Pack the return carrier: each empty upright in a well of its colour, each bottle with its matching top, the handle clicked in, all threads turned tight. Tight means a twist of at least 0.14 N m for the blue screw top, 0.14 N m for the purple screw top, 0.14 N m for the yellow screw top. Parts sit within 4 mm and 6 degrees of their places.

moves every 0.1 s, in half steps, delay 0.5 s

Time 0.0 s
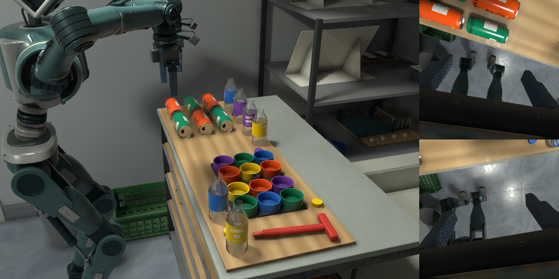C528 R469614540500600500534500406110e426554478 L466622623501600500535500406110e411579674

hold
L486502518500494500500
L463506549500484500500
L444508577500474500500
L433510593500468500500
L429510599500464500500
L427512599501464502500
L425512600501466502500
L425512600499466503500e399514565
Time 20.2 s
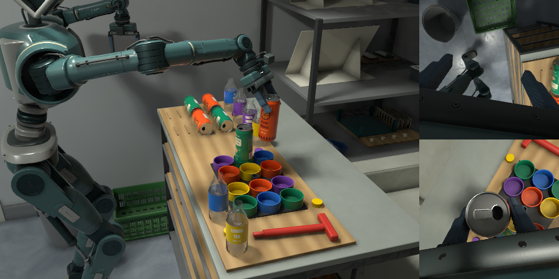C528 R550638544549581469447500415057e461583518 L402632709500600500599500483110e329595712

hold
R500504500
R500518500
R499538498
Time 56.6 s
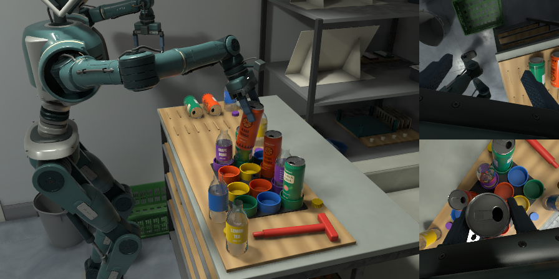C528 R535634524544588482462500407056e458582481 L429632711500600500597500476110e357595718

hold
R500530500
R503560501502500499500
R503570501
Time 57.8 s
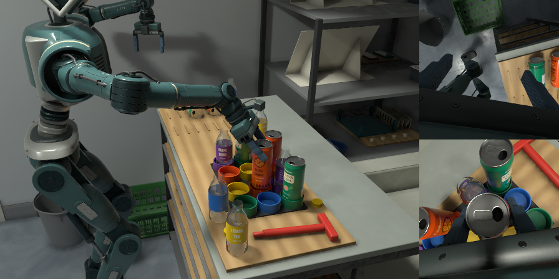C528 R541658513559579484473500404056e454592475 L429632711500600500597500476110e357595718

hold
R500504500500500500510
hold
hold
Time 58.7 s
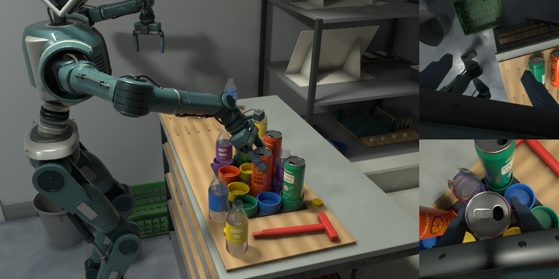C528 R541664513559579483473500404067e455594476 L429632711500600500597500476110e357595718

R472432560507512519500
R458464591510518526500
R449490612513522534500e552470568
R447500622514524535500e554474578
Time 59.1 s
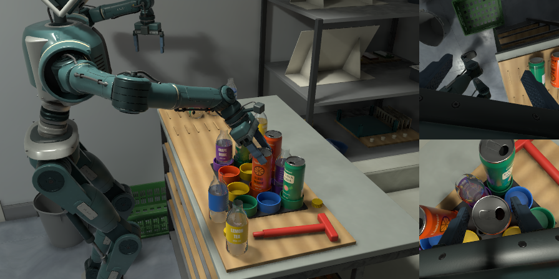C528 R541656513559579483473500404067e454592476 L429632711500600500597500476110e357595718

R448500621516524535500e551484581
R447502624518524534500e544490580
R447506622521524533500
R447512624521524531500
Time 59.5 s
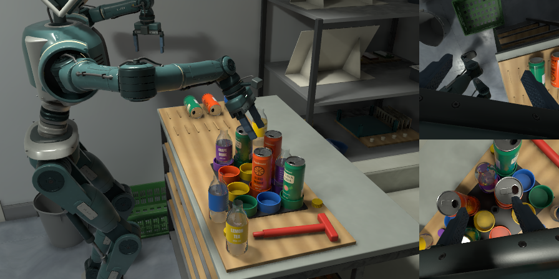C528 R534645528545588483462501407070e458586480 L429632711500600500597500476110e357595718

R447522624522524530500
R449530623524522529500
R450536620525522527500
R452536620525522525500
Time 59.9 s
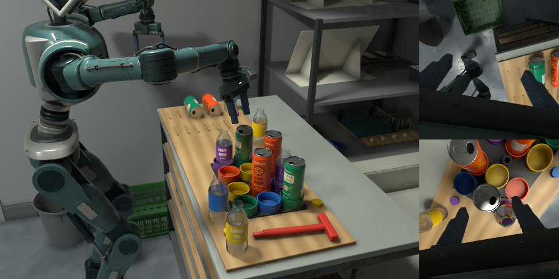C528 R523645554519597488446501416070e468582497 L429632711500600500597500476110e357595718

R451536622527524524500e514534557
R452534624528524523500e510536554
R454534623530522523500e507544551
R455534623531522520500e504548548
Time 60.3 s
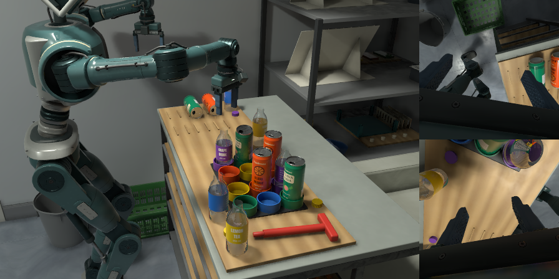C528 R512650579497600503433500426070e475585512 L429632711500600500597500476110e357595718

R457534622531524518500
R456530624533524517500
R457532622533524517500
R457532622534522515500
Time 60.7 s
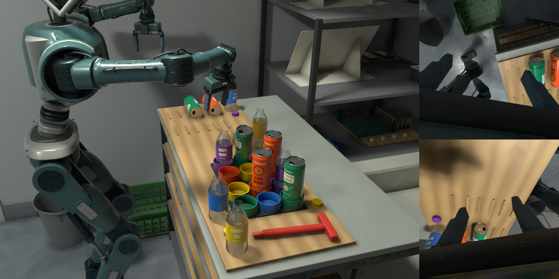C528 R502657605482595524421500439070e478593524 L429632711500600500597500476110e357595718

R460532623535522512500
R461532620534524510500
R466538606530522510500
R477544578524516506500
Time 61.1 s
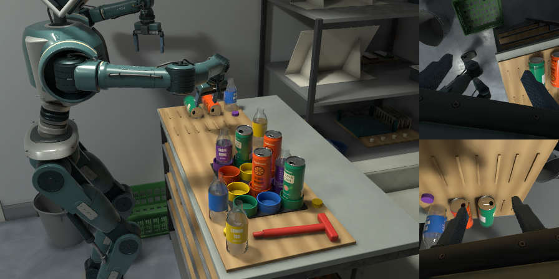C528 R492664631475584547412500453070e478603535 L429632711500600500597500476110e357595718

R488538546515508501500
R496520519506504500500
hold
hold
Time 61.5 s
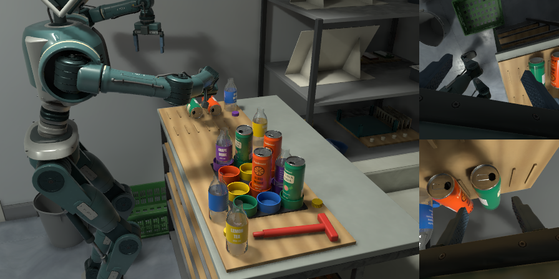C528 R484671656477568569405500469070e475616546 L429632711500600500597500476110e357595718

R501502497
hold
hold
hold
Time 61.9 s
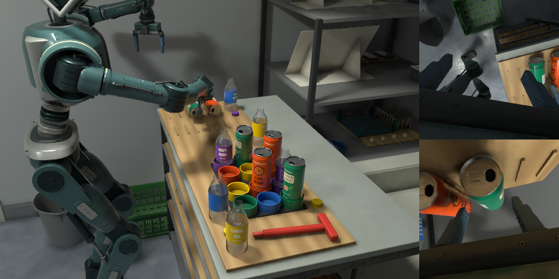C528 R481677664480562576403500474070e470625553 L429632711500600500597500476110e357595718

hold
R499530498
R499556498
R499562498500498500500
R500544500502498499497
R498524501
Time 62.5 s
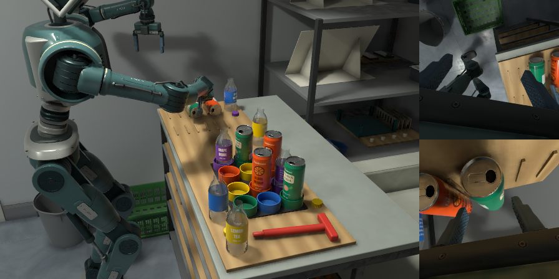C528 R481677664480562576403500474070e470625553 L429632711500600500597500476110e357595718

R500508500
R502502499500502500497
hold
R500500500498500501497
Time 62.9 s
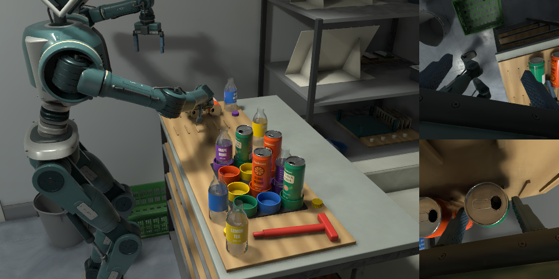C528 R481687663479562576404501473070e467630554 L429632711500600500597500476110e357595718

hold
R500498500500500500497
R500500500
R500500500500500500497
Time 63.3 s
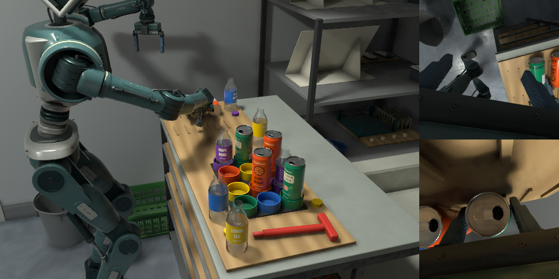C528 R481689663480561576403501474064e466632555 L429632711500600500597500476110e357595718

hold
R500500500
hold
hold
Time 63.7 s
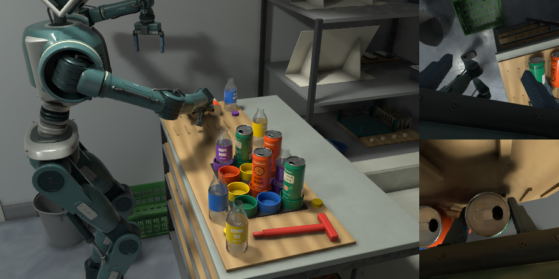C528 R481689663480562576403500474058e466632555 L429632711500600500597500476110e357595718

hold
hold
hold
R499498503
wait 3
R500466500
R500434500
R502422499
R499436498
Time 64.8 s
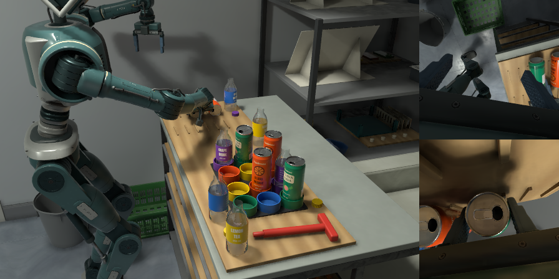C528 R481689664480562576404500474056e466632555 L429632711500600500597500476110e357595718

R499462498
R498486501
hold
hold
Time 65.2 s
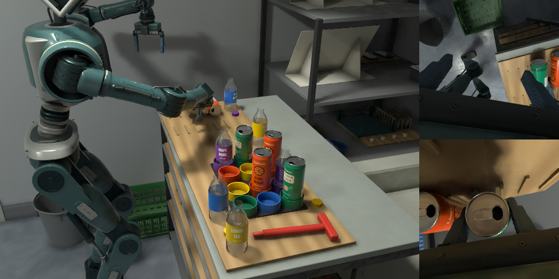C528 R481682664480561576403501474056e469628554 L429632711500600500597500476110e357595718

R500498500e502490499
R500490500e503482501 L500490500e500488500
R500474500e500472500 L500476500e500474500
R500460500e500462500 L500458500e500460500
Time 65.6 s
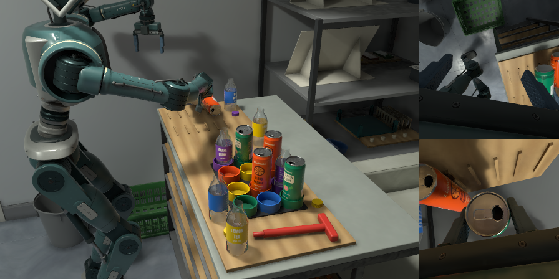C528 R481673664480562576403500474056e471623552 L429632711500600500597500476110e357595718

R500448500e501452497 L500448500e503456501
R500448500e504450499 L500446500e503456501
R500456500e502458499 L500458500e500460500
R500464500e500464500 L500464500e500462500
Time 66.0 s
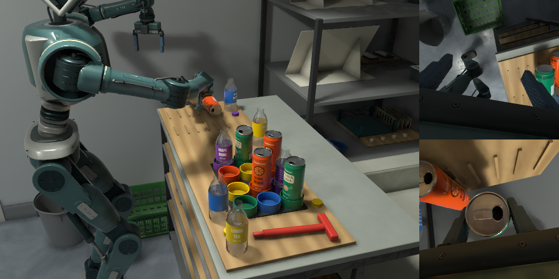C528 R481672664479561576404500474056e472621552 L429630711500600500597500476110e357594718

R500466500e499466498 L500466500e500464500
R500470500e498468501 L500470500e498466501
R500482500e496478501 L500482500e497472499
hold
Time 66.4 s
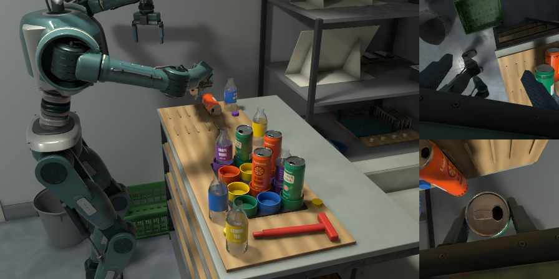C528 R481661664479561576404500474056e472612552 L429620711500600500597500476110e357586718

R500502500
R500500500 L500500500
hold
hold
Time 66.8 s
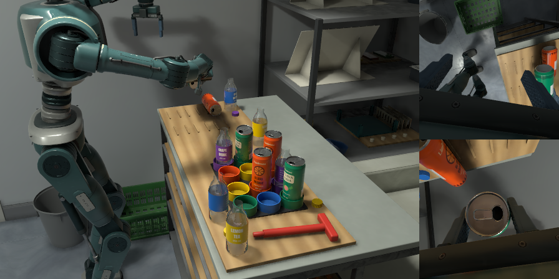C528 R481654664480561576404500474056e472605552 L429613711500600500597500476110e357578718

B500499495
B500498484
B501496469
B502494455
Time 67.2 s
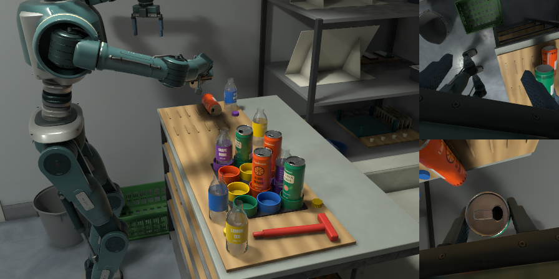C528 R481655664479561576404500474056e471604552 L429613711500600500597500476110e357577718

B502492444
B502490435
B503489428
B503489424
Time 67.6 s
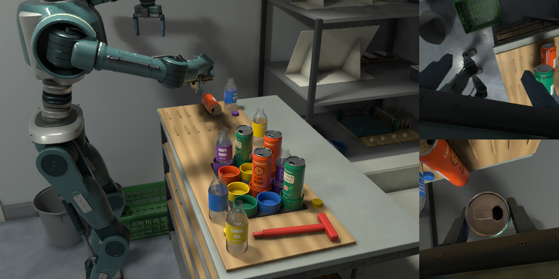C528 R483654660482562577403500477056e471604550 L433613709501600500596499473110e359577718

B503489422
B502489423
B502489427
B502490434
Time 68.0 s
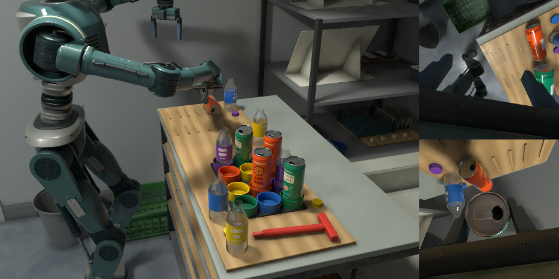C528 R496654637495562579400500493056e466604532 L455613694500600500591500458110e382577716

B502492443
B502494455
B501496468
B501498482
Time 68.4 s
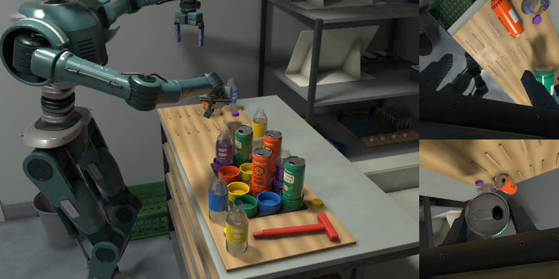C528 R508654604512561578401500516056e455604508 L480613668500600500579500438110e413577706

hold
hold
hold
hold
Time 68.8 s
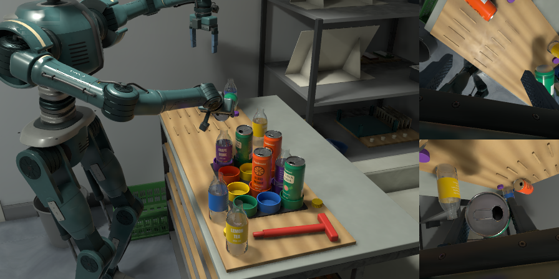C528 R511654580524561575405500531056e443604492 L494613648500600500568500427110e435577694

hold
R503480469483490505500
R506458433467482509500
R511438408455476511500
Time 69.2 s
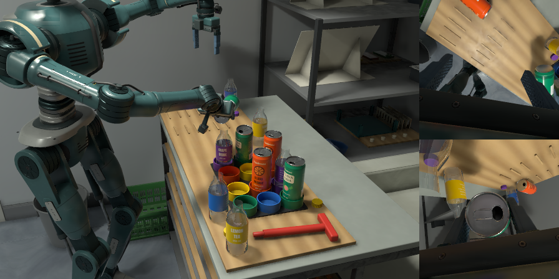C528 R511654577526561575405500533056e440604490 L495613645500600500567500426110e439577692

R509436398449472511500
R512430392443470509500
R513428390442470505500
R515430389443470503500
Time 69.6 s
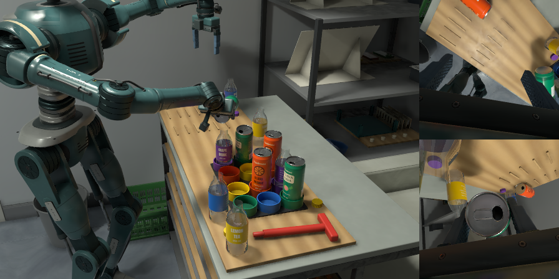C528 R511652573521567571404501528056e441601490 L495613645500600500567500426110e439577692

R517440388444470500500
R518466388443472497500
R519496389442472495500
R521516389443470492500
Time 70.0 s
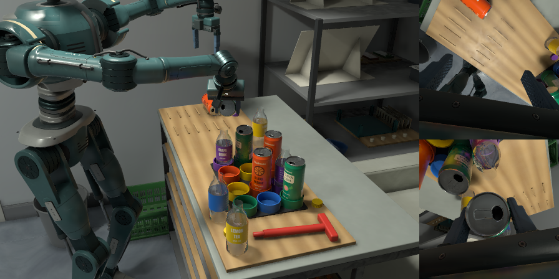C528 R514639552505590544400501509056e445584492 L495613645500600500567500426110e439577692

R522524391444470488500
R522532391447472484500
R522540397450474483500
R522564408457476483500
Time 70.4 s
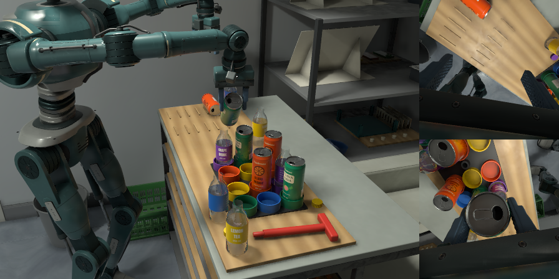C528 R517629529500600506401501488056e446571500 L495613645500600500567500426110e439577692

R519584422462478485500
R515582440472482487500
R512564454479488489500
R508534476489494494500
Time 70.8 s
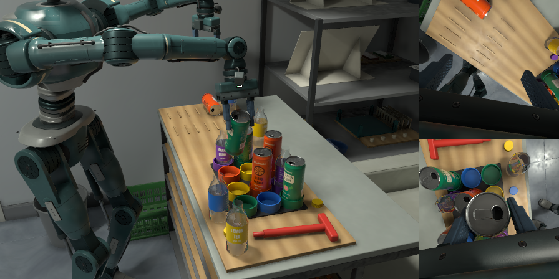C528 R522634506512594468406501467056e446570498 L495613645500600500567500426110e439577692

R502512493495498498500
hold
hold
R500520500502500499500
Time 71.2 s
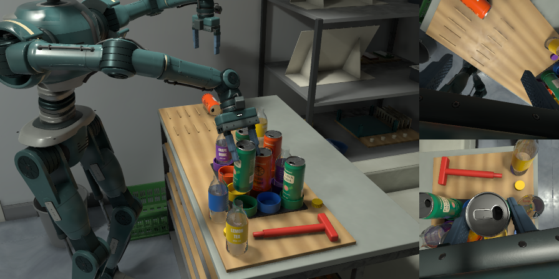C528 R525650491527582449412500453056e445576493 L495613645500600500567500426110e439577692

R500540500
R500548500
R503542501
R500534500
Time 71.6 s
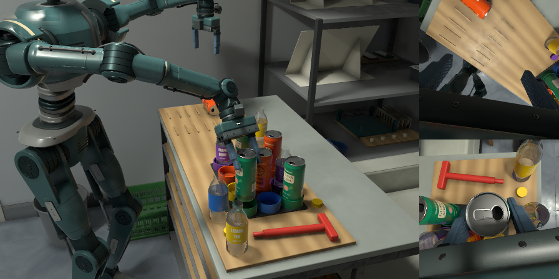C528 R526653489530579446413500451056e445578493 L495613645500600500567500426110e439577692

R500526500
R500512500
hold
hold
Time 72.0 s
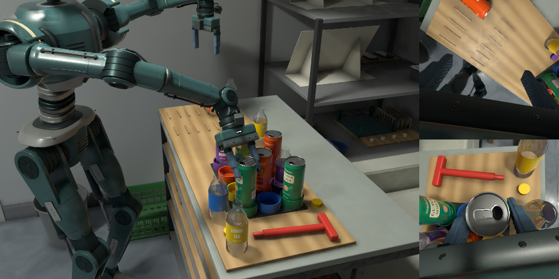C528 R526660489530579447413500451056e446583494 L495613645500600500567500426110e439577692

R500504500
hold
R500504500500500500510
hold
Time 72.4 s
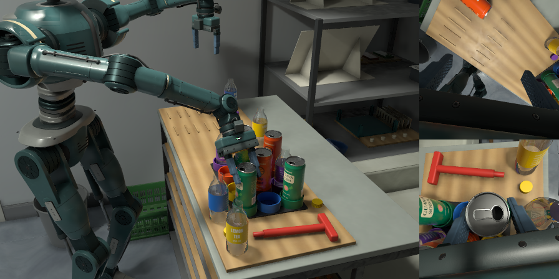C528 R526664489530579447413500451057e446587496 L495613645500600500567500426110e439577692

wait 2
R500492500
R499458498
R499422492503498501497e492444462
R494406474506490504500e482434436
